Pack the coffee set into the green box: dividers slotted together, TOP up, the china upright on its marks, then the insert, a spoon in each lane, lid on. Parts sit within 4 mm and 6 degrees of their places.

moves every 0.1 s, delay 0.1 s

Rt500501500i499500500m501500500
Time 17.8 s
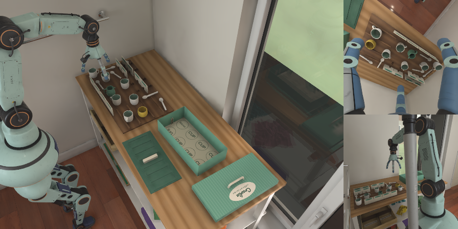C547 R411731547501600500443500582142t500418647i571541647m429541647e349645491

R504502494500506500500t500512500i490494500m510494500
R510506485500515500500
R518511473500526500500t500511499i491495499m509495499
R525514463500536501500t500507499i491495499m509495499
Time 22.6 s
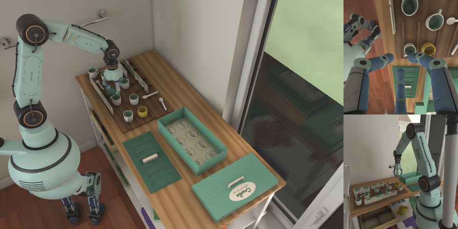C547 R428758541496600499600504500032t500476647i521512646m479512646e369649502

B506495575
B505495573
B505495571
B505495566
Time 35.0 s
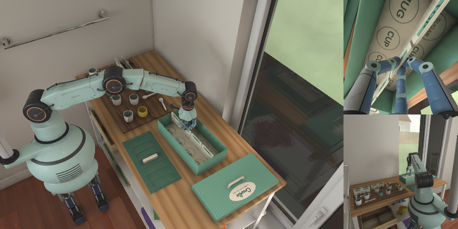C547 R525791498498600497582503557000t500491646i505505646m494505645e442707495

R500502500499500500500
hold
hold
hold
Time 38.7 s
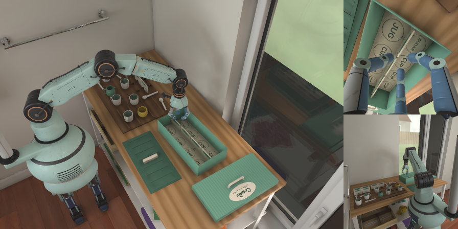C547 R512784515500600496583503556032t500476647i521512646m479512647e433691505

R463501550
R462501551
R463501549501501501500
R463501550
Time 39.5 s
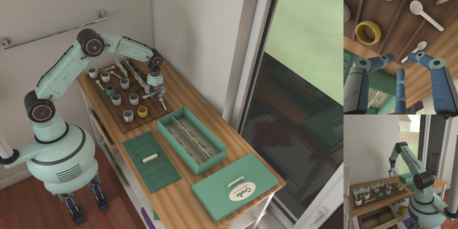C547 R480786560499600497583503555032t500476647i521512646m479512647e413680528

R463502551501501501500
R463502550
R463501550
R463501551
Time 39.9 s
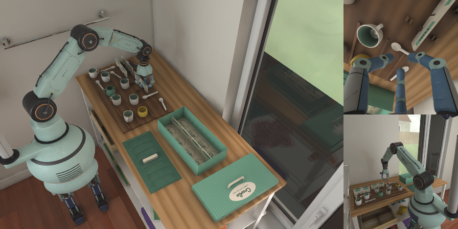C547 R463786583498600497584503554032t500476647i521512646m479512647e405681539

R463502550
R463502549
R463501550501501501500
R463502551
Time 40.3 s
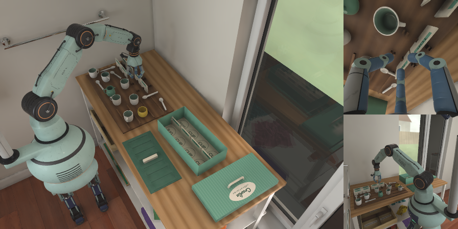C547 R447787605498600497584503554032t500476647i521512646m479512647e397685549

R464502550
R464502549501500500500
R469502542
R477502531
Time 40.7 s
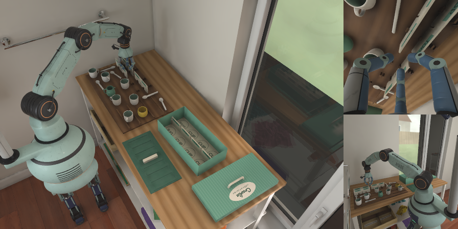C547 R430787628498600498584503554032t500476647i521512646m479512647e390695560

R488504517
R497505505
R500503501
hold
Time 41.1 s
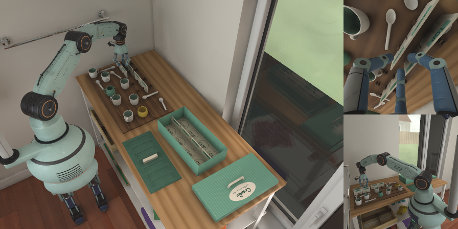C547 R424789636498600498584503553032t500476647i521512646m479512647e387702564

hold
R500507499501501500500t500505500i496498500m504497500
R501514499
R501516499t500505500m504498500
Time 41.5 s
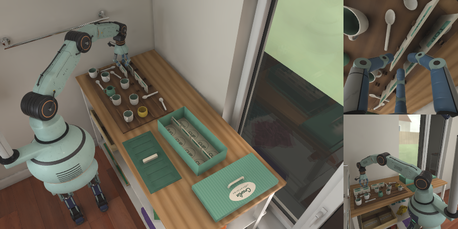C547 R424790636497600499585503553030t500477647i521512646m480512647e387702564

R500514499t500505500i496498500m505498500
R500512499t500505500i496498500m505498500
R500510500t500505500i496498500m505497500
R500506501t500505500i496498500m505497500
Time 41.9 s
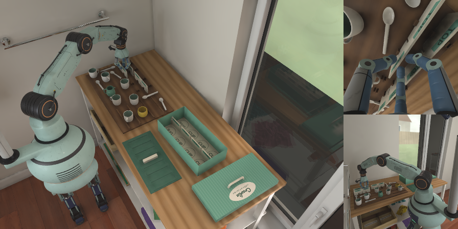C547 R424797636497600499585503553018t500484647i516509646m485509647e388705564

Rt500505500i496498500m505497500
Rt500505500i496497500m505497500
Rt500501500i496497500m501499500
Rt500499500i496497500
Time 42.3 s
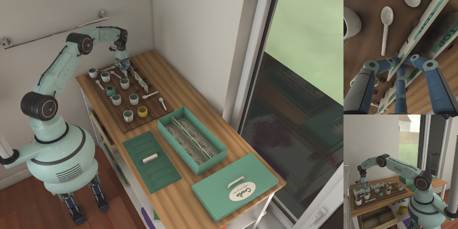C547 R424798636497600499585503553008t500489647i512507647m490506647e388706565

Ri495497499
Ri495497499
Ri495497499
Rt500504498i497498498m504498498
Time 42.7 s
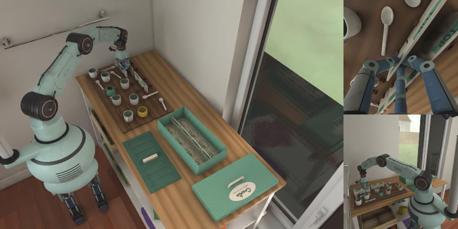C547 R424798636497600499585503553006t500487647i508505647m490506647e388706565

Rt500508496i493495495m509495495
Rt500511494i490493492m513493492
R500499500t500511495i489493492m512493493
R500492500m510493494
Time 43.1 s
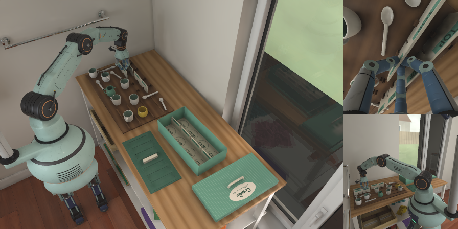C547 R424798636497600499585503553002t500489646i506504646m493505646e388706565

R500484500i490493493m510493493
R500478500m511493493
R500477500
R500484500
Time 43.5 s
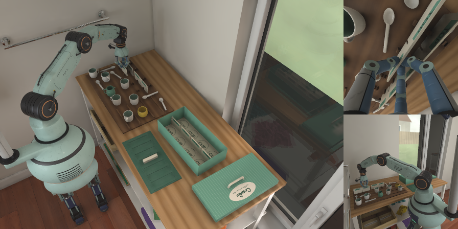C547 R424792636497600499585503553001t500489646i506504646m494505645e387703564

hold
hold
hold
hold
R502486497
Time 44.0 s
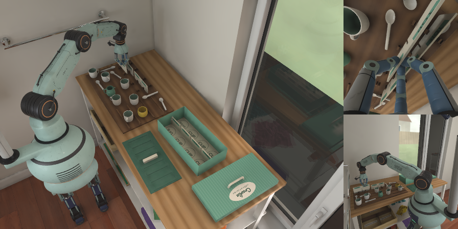C547 R424788636497600499585503553001t500489646i506504646m494505645e387701563

R506473491500502501500
R516472476500507501500
R526479460500511500500
R532487451500514500500
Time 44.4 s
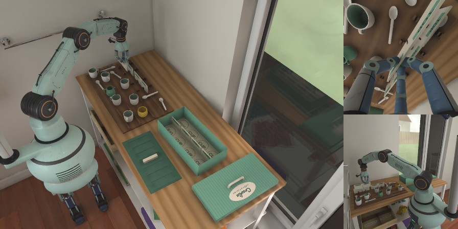C547 R427780631497600499587503549001t500489646i506504646m494505645e388693559

R534494447500515501500
R534498448499515501500
R535499447499515500500
R535499447500515500500
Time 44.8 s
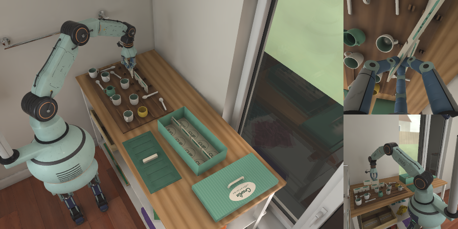C547 R442776609496600501596504529001t500489646i506504646m494505645e393680547

R534498448500515500500
R535498447499515500500
R534498447499514500500
R535498447500515500500
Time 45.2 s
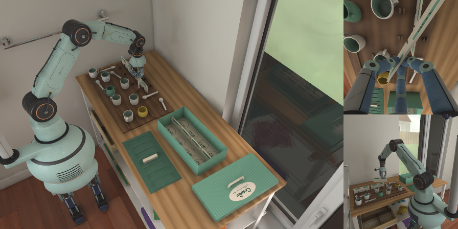C547 R457776585496600502600504506001t500489646i506504646m494505645e399673536

R535498447500515500500
R535499447500515500500
R535499447500515500500
R534499448500514500500
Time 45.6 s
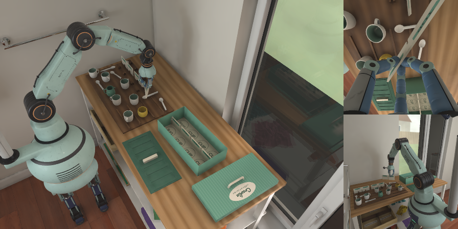C547 R472775562496600504599505484001t500489646i506504646m494505645e407671525

R534499447500515500500
R534499448499515500500
R534499448499514500500
R535498447500515500500
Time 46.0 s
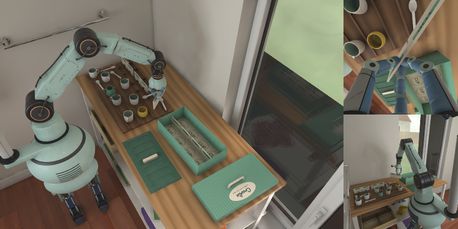C547 R487775538496600505592506462001t500489646i506504646m494505645e416672514

R534499448500515500500
R534499448500515500500
R533499450500514500500
R529499456500512499500
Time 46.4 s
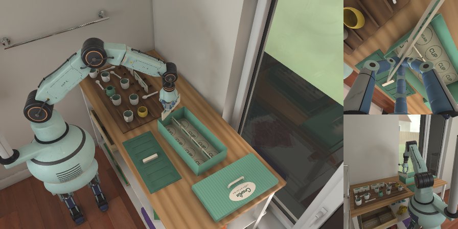C547 R502774515497600506581507442001t500489646i506504646m494505645e425678502

R522500467500509499500
R512502482
R504506495
R500505501
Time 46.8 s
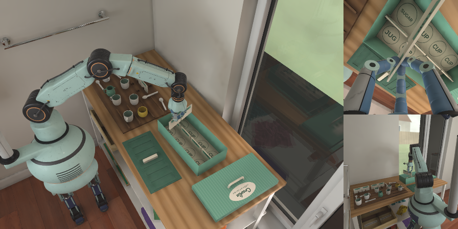C547 R512774500498600507572507431001t500489646i506504646m494505645e431684494

R499503501
R500501500
R500501500500501500500
hold
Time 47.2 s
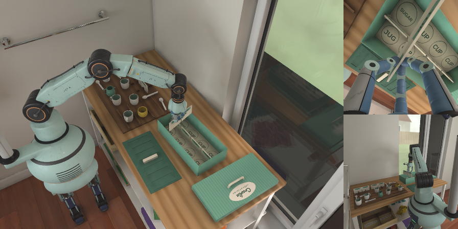C547 R512775500498600507573506432001t500489646i506504646m494505645e431685494

hold
R501505500500500501500
R501511500500501501500
R500512501500503501500
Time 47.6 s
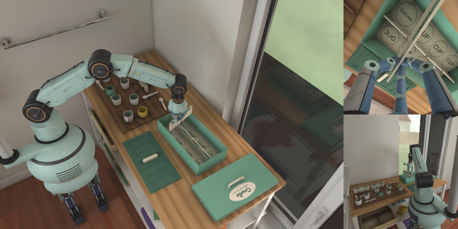C547 R512777500497600507572507431001t500489646i506504646m494505645e432685494

R499510501500506500500
R498509502500509500500
R497508502500511500500
R497509502500510500500
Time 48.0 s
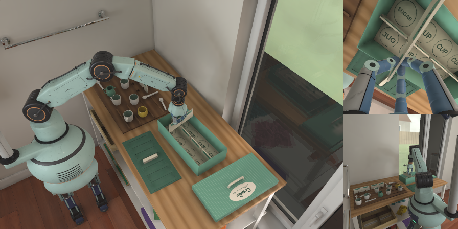C547 R512781501497600507566507425001t500489646i506504646m494505645e433687494

R498510502500508500500
R499512501500505500500
R500514500
R500516500
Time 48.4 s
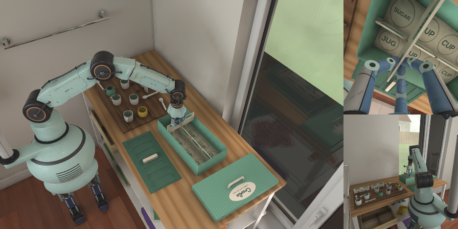C547 R511786501498600508556507417001t500489646i506504646m494505645e433688495

R500518500
R500519500
R500520500
R500519500
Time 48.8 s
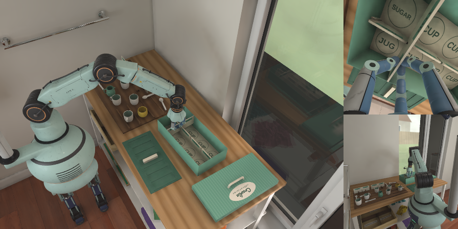C547 R511794501498600508556508417001t500489646i506504646m494505645e435692495

R500516500
R500509500
hold
hold
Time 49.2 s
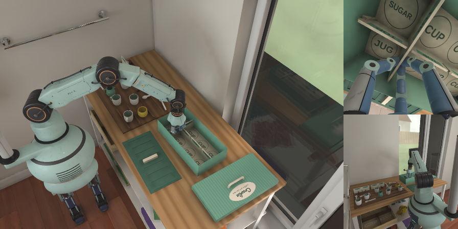C547 R511800501498600508556507417001t500489646i506504646m494505645e437695495

hold
R500501500t500505498i494497497m505496497
R500499500t500499500i499500500m501500500
R500495500t500498500i502501500m498501500
R500490500t500496500i504502500m497502500
R500485500t500490500i510505500m491505500
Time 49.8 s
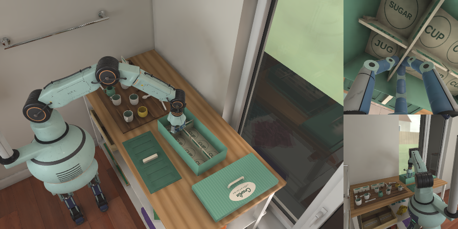C547 R511799501498600508556507417004t500487647i507505646m493505646e437694495

R500482500t500487499i512506500m488506500
R499478501500499500500t500492500i511505501m489505501
R497475505500496500500
R490478519500482499500
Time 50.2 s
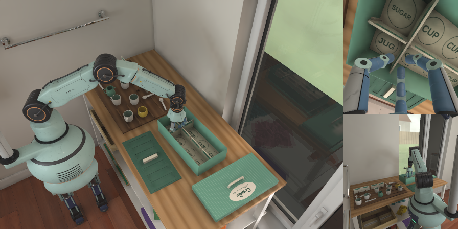C547 R511792501498600508556507418027t500476646i517510646m483511646e434690495

R481485534501467497500
R475493543501459497500
R473499545500457497500
R473501546500455497500
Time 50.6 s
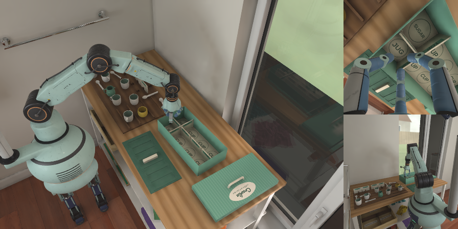C547 R504785514499600507586505449031t500476647i520512647m480512647e428682502

R474501546501455497500
R474501547501455497500
R474501546500456497500
R473501547500454497500
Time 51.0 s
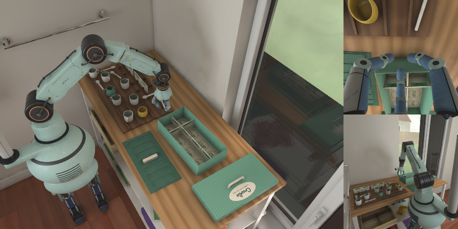C547 R492785535499600506599500514031t500476647i520512647m480512647e421678513

R473501546500455497500
R473501547500455497500
R473501546500455497500
R474501546500455498500
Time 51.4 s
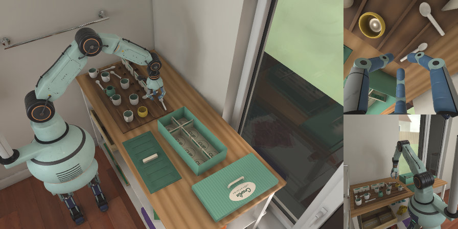C547 R480786556501600505567496574031t500476647i520512647m480512647e413676524

R474501546500455498500
R474501547500455498500
R474501547500455497500
R473501547500455497500
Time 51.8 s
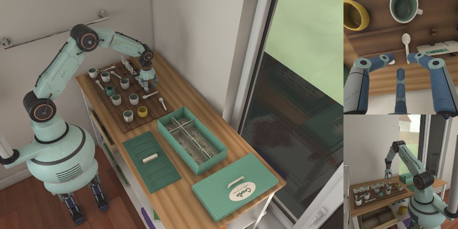C547 R469786576501600505504495600031t500476647i520512647m480512647e406677534

R473501546499456498500
R474502545499456498500
R474502546500455498500
R474501546499455498500
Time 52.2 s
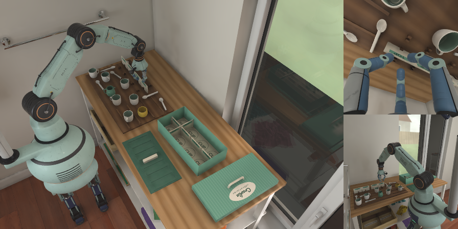C547 R457787597502600504439498580031t500476647i520512647m480512647e400682544

R474501546499455498500
R474501547499455498500
R474502546499455498500
R473502546499455499500
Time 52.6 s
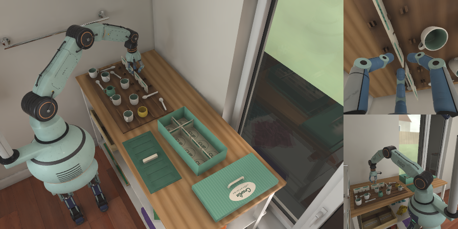C547 R446787618503600503403502522031t500476647i520512647m480512647e395690553

R474501546499457499500
R478501539499463499500
R483502529500471499500
R491504516500484499500
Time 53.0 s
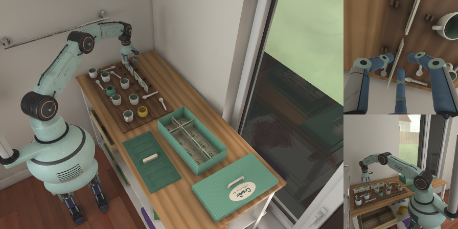C547 R435787637504600502408504460031t500476647i520512647m480512647e391704563

R498505506500495500500
R500504501
hold
hold
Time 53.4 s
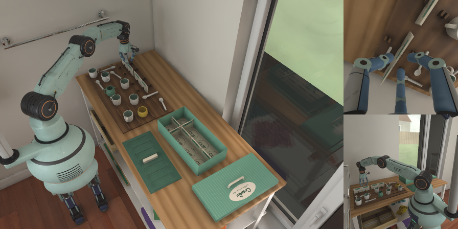C547 R432789641504600502415504447031t500476647i520512647m480512647e390709565

hold
R500507500t500506500i495497500m504497500
R500514500
R500516501t500506500m505497500
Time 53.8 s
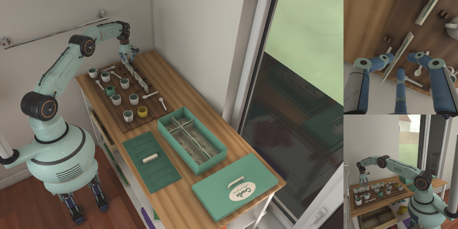C547 R432790641504600503415504447030t500477647i520511647m480511647e390709565

R500513501t500506500i495497500m505498500
R500512500t500506500i495497500m505498500
R500511499t500506500i495497500m505498500
R500507500t500506500i495497500m505497500
